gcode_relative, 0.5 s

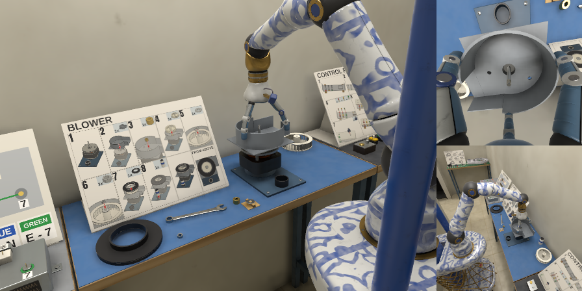R 539 95 984, 0 -1 -100, 48 87 0, 142, tips 0 -84 145, 72 41 145, -73 41 145. Base. Camera -359 518 1351, 88 -28 -39, -33 -94 -7

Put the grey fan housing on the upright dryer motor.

G91 G1 X1.2 Y0.5 Z-8.7 A0.0 B0.0 C0.0 S135.9
